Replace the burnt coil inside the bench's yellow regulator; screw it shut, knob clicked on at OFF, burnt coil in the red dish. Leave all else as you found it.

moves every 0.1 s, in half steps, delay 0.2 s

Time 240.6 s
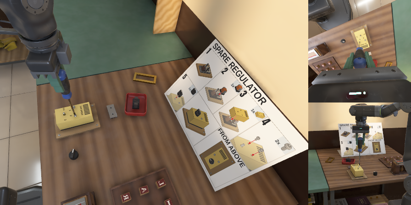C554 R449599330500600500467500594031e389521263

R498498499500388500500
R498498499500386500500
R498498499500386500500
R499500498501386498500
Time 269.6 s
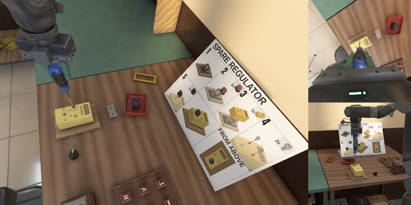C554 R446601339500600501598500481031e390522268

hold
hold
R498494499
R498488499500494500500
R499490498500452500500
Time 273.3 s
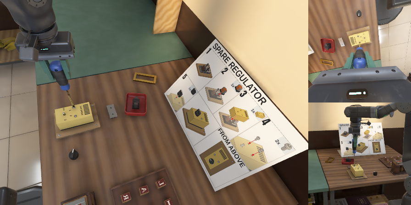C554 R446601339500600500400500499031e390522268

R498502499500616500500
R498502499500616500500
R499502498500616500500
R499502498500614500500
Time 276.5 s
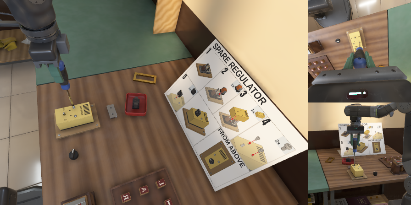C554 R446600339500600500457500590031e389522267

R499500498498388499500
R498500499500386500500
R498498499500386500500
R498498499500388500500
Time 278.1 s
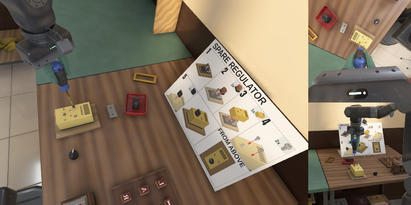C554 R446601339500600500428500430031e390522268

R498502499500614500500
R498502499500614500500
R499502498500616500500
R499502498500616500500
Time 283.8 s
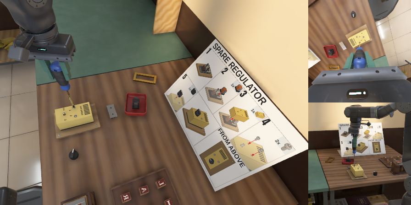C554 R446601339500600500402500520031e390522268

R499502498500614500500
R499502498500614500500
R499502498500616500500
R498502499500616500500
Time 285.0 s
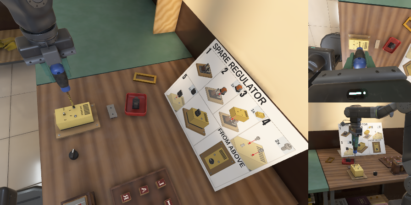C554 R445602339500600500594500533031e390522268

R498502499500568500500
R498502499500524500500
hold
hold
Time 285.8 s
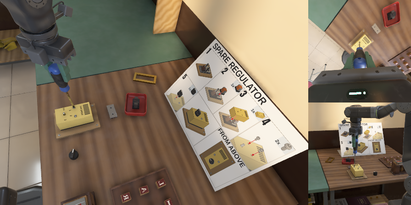C554 R445601339500600500596500473031e389522267

R498498499500390500500
R499498498500388500500
R498498499500388500500
R498498499500386500500
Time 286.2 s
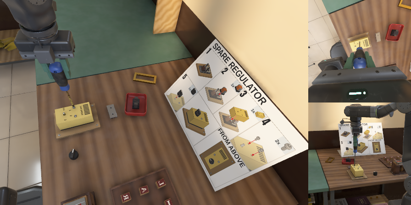C554 R446600339500600500592500538031e389522268

R499498498500386500500
R499498498500388500500
R498498499500388500500
R498498499500386500500
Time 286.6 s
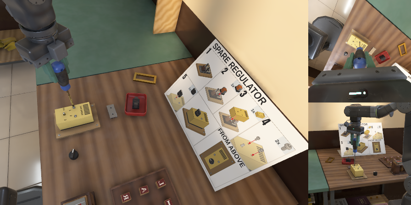C554 R446600339500600500531500595031e390522268

R499500498500386500500
R499500498500388500500
R498498499500388500500
R498498499500386500500
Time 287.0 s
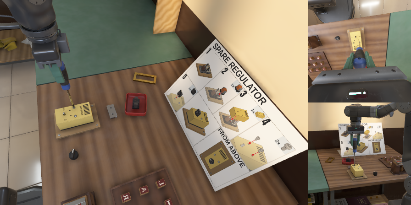C554 R446600339500600500447500585031e390522268

R499498498501386498500
R499498498501386498500
R498498499500386500500
R498498499500388500500
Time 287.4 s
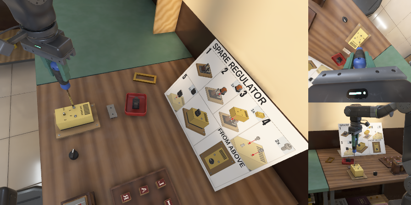C554 R446600339500600500401500515031e389522267

R498498499500388500500
R499498498501386498500
R499498498501386498500
R498500499500396500500
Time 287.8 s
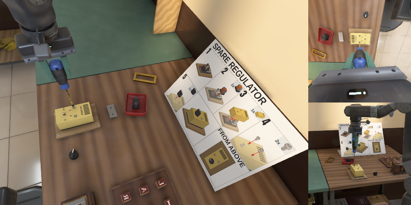C554 R446600339500600500424500434031e389522268

R498506499500436500500
R498512499500486500500
R499508498500544500500
R499502498500590500500
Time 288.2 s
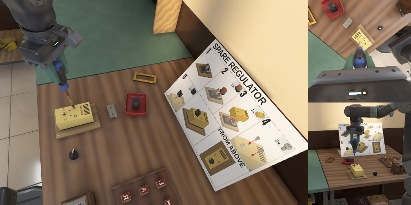C554 R446601339500600500475500403031e390522268

R498502499500610500500
R498502499500614500500
R498502499500616500500
R498502499500616500500
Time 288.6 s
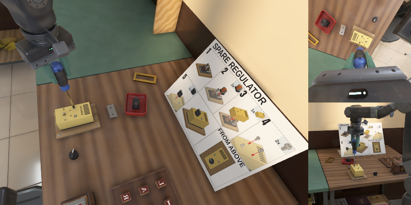C554 R446602339500600500421500439031e390522268

R498502499500616500500
R498502499500616500500
R499502498500614500500
R499502498500614500500
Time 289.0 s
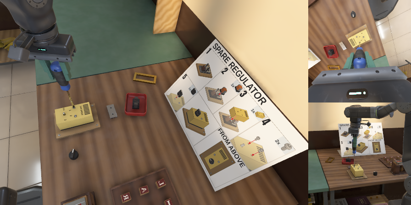C554 R446602339500600500402500521031e390522268

R498502499500616500500
R498502499500616500500
R498502499500614500500
R499502498500616500500
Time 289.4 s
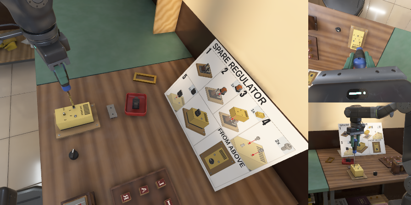C554 R445602339500600500453500588031e390522268

R499502498500616500500
R498502499500616500500
R498502499500616500500
R498502499500614500500
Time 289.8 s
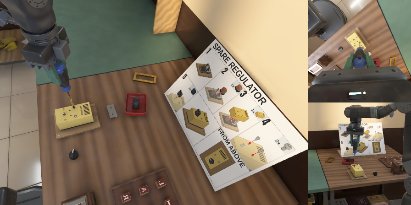C554 R445602339500600500536500593031e390522268

R499502498500614500500
R499502498500616500500
R499502498500616500500
R498502499500608500500
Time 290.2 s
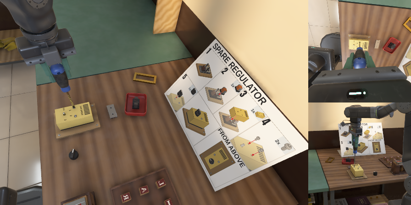C554 R445602339500600500594500533031e390522268

R498502499500568500500
hold
hold
hold
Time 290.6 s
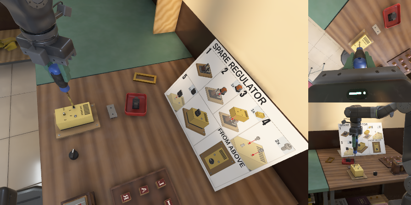C554 R445602339500600501596500472031e390522268

R498494499
R498488499500494500500
R499490498500454500500
R499494498500410500500
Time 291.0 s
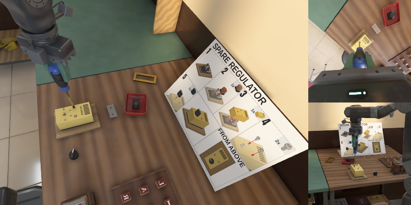C554 R445601339500600500596500474031e389522267

R498498499500390500500
R498498499500386500500
R498498499500388500500
R499498498500388500500
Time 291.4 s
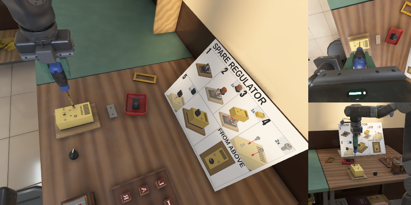C554 R445600339500600500588500548031e389522267

R499500498500386500500
R499498498500386500500
R498498499500388500500
R498498499501388498500
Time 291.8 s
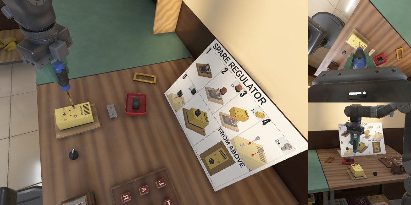C554 R445600339500600500520500598031e390522268

R499500498501386498500
R499498498498386499500
R498498499498388499500
R498498499500388500500
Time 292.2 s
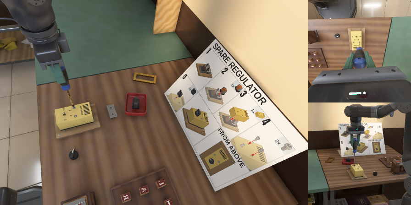C554 R446600339500600500438500579031e389522268

R499498498500386500500
R499498498500386500500
R498498499500386500500
R498498499500388500500
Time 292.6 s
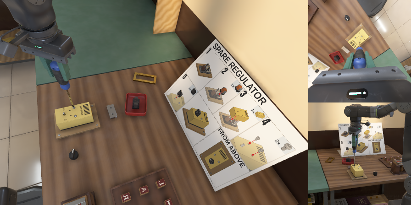C554 R446600339500600500400500504031e390522268

R498500499500388500500
R498500499500386500500
R498498499500386500500
R499498498501394498500
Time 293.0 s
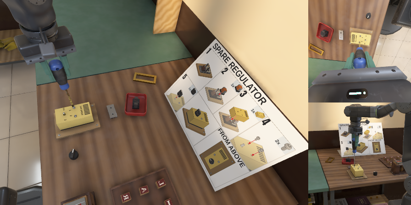C554 R446600339500600500432500427031e390522268

R499506498502436499500
R498510499502486501500
R500508500500542500500
R498502499499588502500
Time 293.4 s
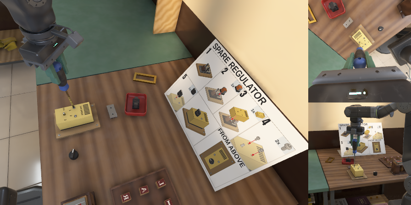C554 R446602339500600501474501403031e390522268

R499502498500608500500
R498502499500612500500
R498502499500612500500
R498502499500612500500
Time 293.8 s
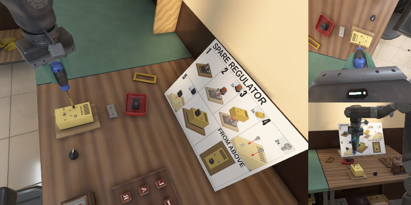C554 R446602339500600500416500446031e390522268

R499502498500612500500
R498502499500612500500
R498502499500612500500
R498502499500610500500
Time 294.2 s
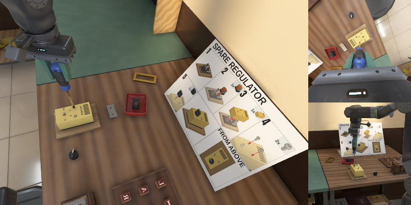C554 R446602339500600500404500527031e390522268

R499502498500610500500
R499502498500612500500
R498502499500612500500
R498502499500604500500
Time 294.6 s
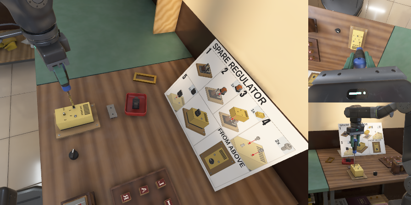C554 R445602339500600500456500590031e390522268

R498502499500566500500
R499502498500526500500
hold
hold
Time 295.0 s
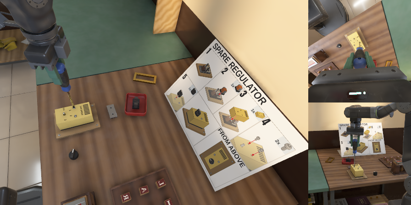C554 R445602339500600500503500600031e390522268

R498490499
R498480501499498498500
R486464512495470488500
R473456525492440477500
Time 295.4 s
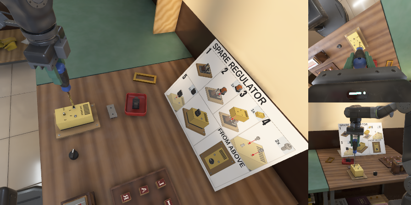C554 R445601339501600499503500600031e389522268

R467484534484418470500
R466508538479406466500
R464522535473404467500
R465526531468404467500
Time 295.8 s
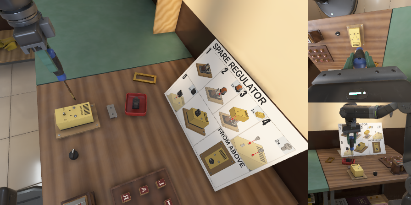C554 R439597346524597496449516584031e385521268

R469530526466404469500
R472530523461406469500
R475532520457408470500
R480534519452410471500
